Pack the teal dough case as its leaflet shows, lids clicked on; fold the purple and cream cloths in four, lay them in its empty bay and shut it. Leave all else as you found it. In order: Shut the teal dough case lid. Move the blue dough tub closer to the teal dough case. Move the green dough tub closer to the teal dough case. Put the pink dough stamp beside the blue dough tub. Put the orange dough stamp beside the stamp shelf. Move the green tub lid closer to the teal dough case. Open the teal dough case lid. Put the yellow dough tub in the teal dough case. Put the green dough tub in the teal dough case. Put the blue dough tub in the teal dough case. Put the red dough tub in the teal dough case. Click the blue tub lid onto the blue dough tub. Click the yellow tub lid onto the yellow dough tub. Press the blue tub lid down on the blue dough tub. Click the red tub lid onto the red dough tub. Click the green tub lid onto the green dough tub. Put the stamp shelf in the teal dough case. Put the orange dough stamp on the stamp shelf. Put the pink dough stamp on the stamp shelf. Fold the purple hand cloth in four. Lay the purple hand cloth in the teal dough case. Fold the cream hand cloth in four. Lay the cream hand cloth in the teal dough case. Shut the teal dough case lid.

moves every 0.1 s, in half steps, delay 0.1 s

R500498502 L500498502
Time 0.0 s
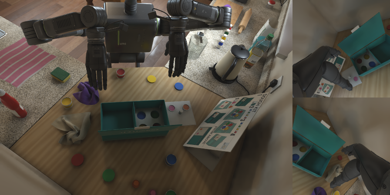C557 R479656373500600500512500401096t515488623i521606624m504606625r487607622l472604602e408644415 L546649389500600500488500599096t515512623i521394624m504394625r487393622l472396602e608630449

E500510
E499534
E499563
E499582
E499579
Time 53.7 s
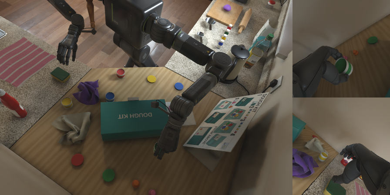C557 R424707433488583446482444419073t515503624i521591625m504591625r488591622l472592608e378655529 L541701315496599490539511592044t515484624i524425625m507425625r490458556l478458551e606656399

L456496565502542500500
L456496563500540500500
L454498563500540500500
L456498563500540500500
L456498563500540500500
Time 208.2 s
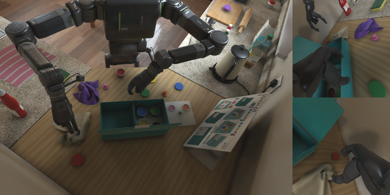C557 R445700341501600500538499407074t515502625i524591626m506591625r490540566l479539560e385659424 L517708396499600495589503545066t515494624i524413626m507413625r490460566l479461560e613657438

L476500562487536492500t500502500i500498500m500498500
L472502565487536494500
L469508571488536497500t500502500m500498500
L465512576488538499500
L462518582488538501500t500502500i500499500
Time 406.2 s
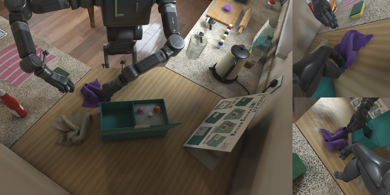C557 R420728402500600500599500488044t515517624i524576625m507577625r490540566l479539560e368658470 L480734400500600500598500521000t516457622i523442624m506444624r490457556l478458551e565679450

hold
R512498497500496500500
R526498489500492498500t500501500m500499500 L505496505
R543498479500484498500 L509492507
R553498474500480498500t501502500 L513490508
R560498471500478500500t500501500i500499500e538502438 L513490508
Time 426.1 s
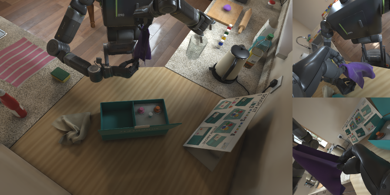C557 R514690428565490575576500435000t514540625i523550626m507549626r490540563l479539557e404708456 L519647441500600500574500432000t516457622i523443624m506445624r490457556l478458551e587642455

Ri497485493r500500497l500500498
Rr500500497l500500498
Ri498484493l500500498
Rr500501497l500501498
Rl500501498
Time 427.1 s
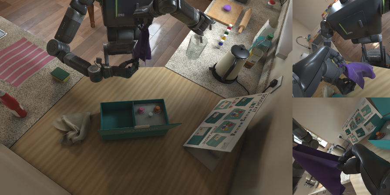C557 R514690428565490575576501435000t514540625i522551626m507549626r490542556l478542551e404708456 L519647441500600500574500432000t516457622i523443624m506445624r490457556l478458551e587642455

hold
hold
hold
hold
hold
hold
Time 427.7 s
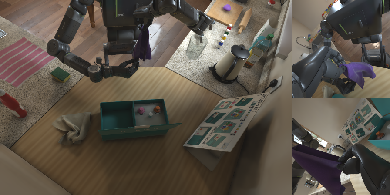C557 R514690428565490575576501435000t514540625i522551626m507549626r490543556l478542551e404708456 L519647441500600500574500432000t516457622i523443624m506445624r490457556l478458551e587642455

hold
L502498502
R498496500496502503500 L504502498500498500500
R494494497491504511500 L507508495500496500500
R489490493485506520500e466454480 L509516489500492500500
R483488488483508526500e459438475 L510522485500490500500
R481486488480508530500 L512526481500488500500
R481486488480510532500 L512526481500488500500
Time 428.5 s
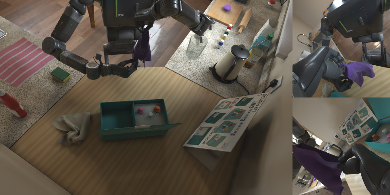C557 R512690426568503573573503432000t514540625i522551626m507549626r490543556l478542551e399701453 L520650439500600500577500436000t516457622i523443624m506445624r490457556l478458551e589644455

R483486490480510532500 L514524482500488500500
R485486490478510532500 L514524484500490500500
R485486490478508532500 L512524483500490500500
R483486488478508532500 L512524481500488500500
R483486488480508530500 L512524481498488500500
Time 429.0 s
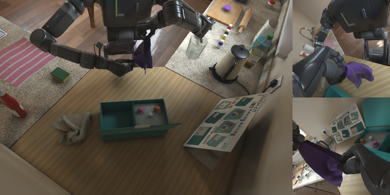C557 R508688422569532565566509426000t514540625i522551626m507549625r490543556l478542551e392686448 L523656434500600501582500443000t516457622i523443624m506445624r490457556l478458551e592648457

R485486490480510530500 L514524482498488500500
R485488490480510532500 L514526484498490500500
R487488490478510532500 L514524482500488500500
R487488490480508532500 L514524482500488500500
R487486490480508530500 L514524482500488500500
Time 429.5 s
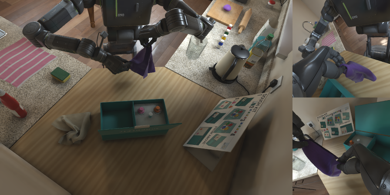C557 R503687419562558553558512419000t514540625i522551626m507548625r490543556l478542551e389674445 L525663429500600500587500451000t516457622i523443624m506445624r490457556l478458551e594651458

R487488490480508532500 L512524481500490500500
R487488490478508532500 L512524481500490500500
R487488490478510532500 L512524481500488500500e511508507
R487488490478510530500e516462482 L514524484498488500500
R487488492480510530500 L514524482498488500500
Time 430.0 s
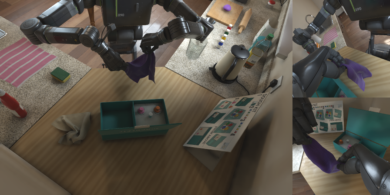C557 R499685415547580537549512413000t515540625i522551626m507548625r490543556l478542551e392666441 L528669424500600501591500459000t516457622i523443624m506445624r490457556l478458551e596655459

R487488490480508532500 L512524483498490500500
R487492490480508532500 L512526481500490500500
R487490490478508532500 L512526481500488500500
R489490491478508532500 L512524481500488500500
R489490491480510532500 L512524481500488500500
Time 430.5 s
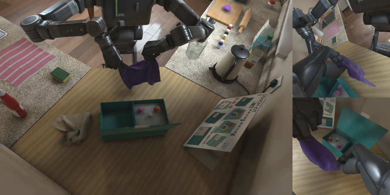C557 R495684412528594520539508408000t515540625i522551626m507547625r490543556l478542551e396658436 L531675419500600501595500468000t516457622i523443624m506445624r490457556l478458551e598657461

R489492491480510530500 L512524481498488500500
R487492492480508530500 L512524483500490500500
R489492493483506526500 L510520487500492500500
R493492495485506520500 L507514489500494502500
hold
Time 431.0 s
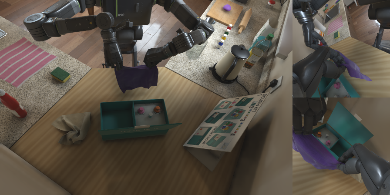C557 R492682408505600503532502405000t515540625i522551626m507547625r490543556l478542551e404652432 L534681414500600501597500476000t516457622i523443624m506445624r490457556l478458551e599660461

L504500498498498500500t502479490
hold
hold
hold
hold
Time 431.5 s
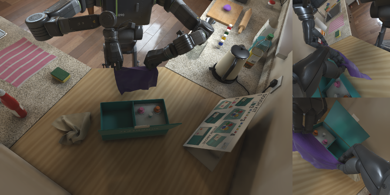C557 R491682408501600500530500405000t515540625i522551626m507547625r490543556l478542551e406650431 L534682413500600500597500478000t516457622i523443624m506444625r490457556l478458551e600661462

hold
hold
hold
hold
hold
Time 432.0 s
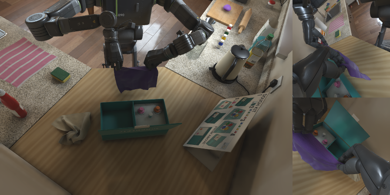C557 R491682408501600500530500405000t515540625i522551626m507547625r490543556l478542551e406650431 L534682413500600500597500478000t516457622i523443624m506444625r490457556l478458551e600661462

hold
hold
hold
hold
hold
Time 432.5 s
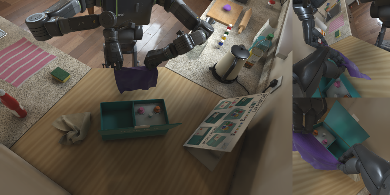C557 R491682408501600500530500405000t515540625i522551626m507547625r490543556l478542551e406650431 L534682413500600500597500478000t516457622i523443624m506444625r490457556l478458551e600661462

hold
hold
hold
hold
hold
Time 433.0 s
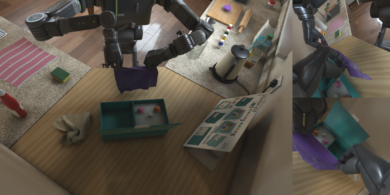C557 R491682408501600500530500405000t515540625i522551626m507547625r490543556l478542551e406650431 L534682413500600500597500478000t516457622i523443624m506444625r490457556l478458551e600661462

hold
hold
hold
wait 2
R500500500 L506500501
R502500496 L508502497
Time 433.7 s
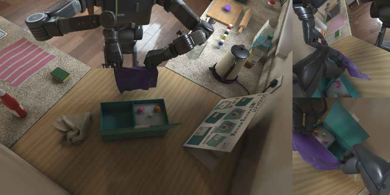C557 R491682408501600500530500405000t515540625i522551626m507547625r490543556l478542551e406650431 L534682413500600500597500478000t516457622i523443624m506444625r490457556l478458551e600661462

R507502491 L513504492
R512502487 L516506488
R516502484 L520510484
R519502480 L522510483
R519504480500500502500 L524512483
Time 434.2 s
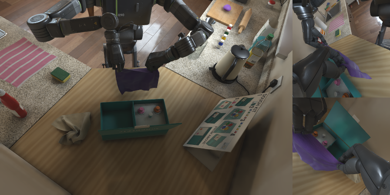C557 R493683405501600500530500405000t515540625i522551626m507547625r490543556l478542551e408651430 L536684410500600500597500478000t516457622i523443624m506444625r490457556l478458551e599661461

R519504480 L524510481
R519504480e519498492 L524512481500498498500
R519502478e521498492 L523510481
R519502478e521498492 L523510481
R519502478e521502492 L523508481
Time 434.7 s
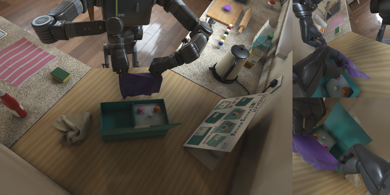C557 R498684400499600500530500405000t515540625i522551626m507547625r490543556l478542551e413651428 L541687405500600500598500478000t516457622i523443624m506444625r490457556l478458551e598662461

R516504482e519498494 L522510483
R512504483e515500496 L520510484i498511496
R509500489e508502497 L515506490
R507498493 L511502493
R502498496 L508502497
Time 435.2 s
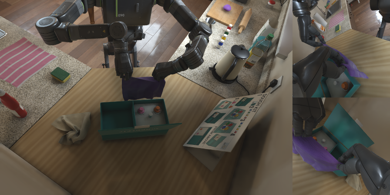C557 R503685395499600500530500405000t515540625i522551626m507547625r490543556l478542551e417650426 L545689401500600500598500478000t516457622i523443624m506444625r490457556l478458551e597662460

hold
hold
hold
hold
hold
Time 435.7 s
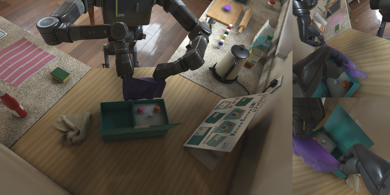C557 R503685395500600500530500405000t515540625i522551626m507547625r490543556l478542551e418651426 L546689400500600500598500478000t516457622i522443624m506444625r490457556l478458551e596662459

hold
R496502503502500500500 L501502506
R495508505 L501508508
R495514509 L503514512
R494518515 L502518516
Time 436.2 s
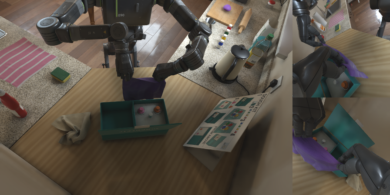C557 R503685395499600500530500405000t515540625i522551626m507547625r490543556l478542551e418651426 L545690400500600500598500478000t516457622i522443624m506444625r490457556l478458551e597662460

R494522519500500498500 L502522520500498500500
R493524521 L499524524500496500500e520514517
R493524525 L501524526e522514519
R493522527 L501520526500496498500e520508517
R492522531 L501520528500496498500
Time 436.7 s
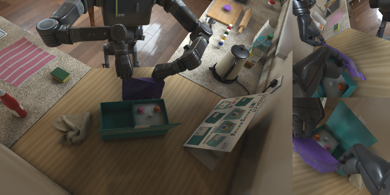C557 R503690399500600500530500405000t515540625i522551626m507547625r490543556l478542551e416654427 L545695404500600500598500480000t516457622i522443624m506444625r490457556l478458551e600665463

R492520531 L498520530500494498500
R492520531 L500520530500494500500
R492520531 L500518530500494500500
R494522534 L500518530
R492522531 L498518530500496498500
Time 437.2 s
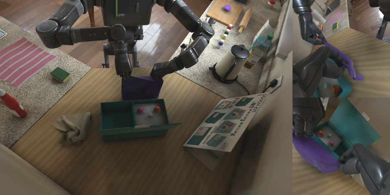C557 R502695406500600500530500405000t515540625i522551626m507547625r490543556l478542551e415656427 L544700410500600500599500484000t516457622i522443624m506444625r490457556l478458551e605669468

R492522531 L499520528500496498500
R492522529 L499520528500496500500
R492522529 L501522528500496500500
R492522529 L501522528502496500500
R492524531 L499520528500496498500
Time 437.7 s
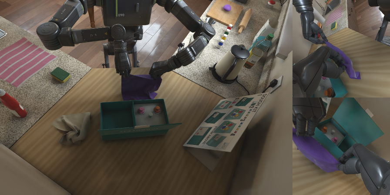C557 R501701412500600500530500405000t515540625i522551626m507547625r490543556l478542551e415660427 L544705417500600500599500486000t516457622i522443624m506444625r490457556l478458551e609672472

R492524531 L499522528500496498500
R492524529 L498522530500496500500
R492522529 L500522530500496500500
R492524529e498508502 L501522528500496500500
R492524531 L501522528500496498500
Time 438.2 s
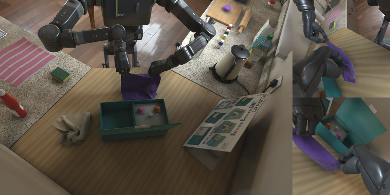C557 R500706419500600500530500405000t515540625i522551626m507547625r490543556l478542551e414663428 L543710423500600500599500489000t516457622i522443624m506444625r490457556l478458551e612675477

R492524529500498500500 L499522528500496498500
R492522529 L499522528500496498500
R492524529502498500500 L499522528500496500500
R492524531502498500500 L500522530500496500500
R492524531 L500522530e513502522
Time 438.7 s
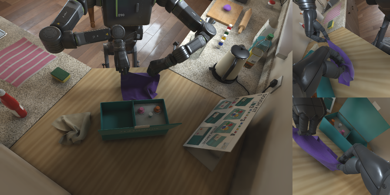C557 R499712425501600500531500405000t515540625i522551626m507547625r490543556l478542551e415666428 L542716429500600500600500492000t516457622i522443624m506444625r490457556l478458551e615678482

R492522531500496502500 L498520530500496498500
R492522531 L498520530
R492522531500496500500 L498520530500496498500
R492522533502496500500 L500520530
R492522533502496500500 L498520530
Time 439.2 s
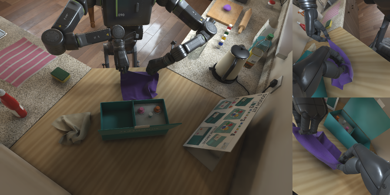C557 R498717432500600500533500405000t515540625i522551626m507547625r490543556l478542551e415670429 L541721435500600500600500494000t516457622i522443624m506443625r490457556l478458551e618679486

R492520533500494500500 L498518530
R492520533 L498516530
R492516531500494500500 L501514528
R494514530 L501514526
R493512523502496502500 L502510520
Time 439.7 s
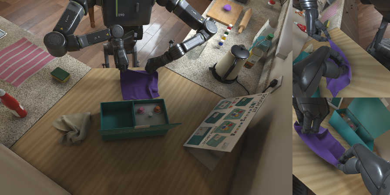C557 R498722438501600500536500407000t515540625i522551626m507547625r490543556l478542551e416674429 L540725442500600500600500495000t516457622i522442624m506443625r490457556l478458551e619681491

R494508517e504504500 L500508516
R495504509e498496498
hold
R496500503
hold
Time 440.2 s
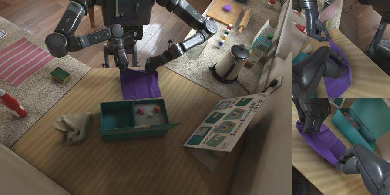C557 R497724442500600500537500407000t515540625i522551626m507547625r490543556l478542551e417675429 L540727445500600500600500495000t516457622i522442624m506443625r490457556l478458551e620681492

hold
R496500500 L502498500500502498500
R497498494502500500500 L502498496500504498500
R498496484502502500500 L503496490500506496500
R499496478504504500500 L504496484498508496500
R501496472 L504496480499510494500
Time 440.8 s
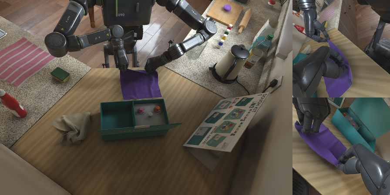C557 R498723440500600501537501407000t515540625i522551626m507547625r490543556l478542551e416675429 L540727443501600500600499492000t516457622i522442624m506443625r490457556l478458551e619681491

R502498470504504500500 L505498478499514494500
R502498468504504502500 L507498477499514494500
R502498468504506502500 L507498477499514494500
R504500466506506503500 L507498479499514494500i499512496
R504502466506506501500 L505500478499512492500
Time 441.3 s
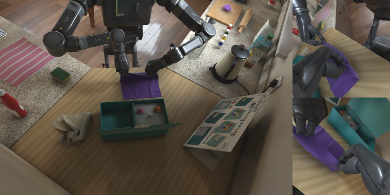C557 R499723432499600504533504406000t515540625i522551626m507547625r490543556l478542551e416673429 L541727438505600499598495482000t516457622i523442624m506443625r490457556l478458551e616681486

R504504466508504501500 L507502479499512492500
R504506466508504501500e500490498 L505504478499512492500t503479490m500513493
R504508466508504503500 L507506479499512492500
R506510466508506503500 L507506479497512492500m499513494
R504512468510506503500 L507506479497512492500t502479490
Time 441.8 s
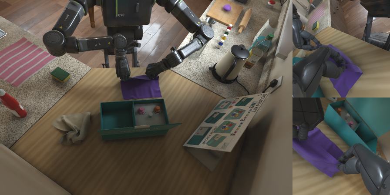C557 R500725424497600510529510405000t515540625i522551626m507547625r490543556l478542551e416672429 L542728432510599497596490472000t516456622i524443625m508444625r490457556l478458551e612681480

R504512468508506501500 L507508479497514494500
R504514468508504501500 L507510479499512494500
R504516470506504501500 L507510479497512494500
R504516470 L506510481497512492500
R503518472504504500500 L506510481497512492500
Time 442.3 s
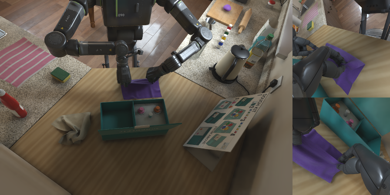C557 R502728417496599516525516405000t515540625i522551626m507547625r490543556l478542551e418672428 L544730427514599494592485464000t516456622i524443625m507444625r490457556l478458551e609681475

R503520472504504500500 L506510481497512492500
R503522472506504501500 L506512481497512494500
R501522472506502501500 L506514481497512494500i497512495
R501522474506502501500 L506514483497512494500
R501520478504502500500 L506514485497510494500
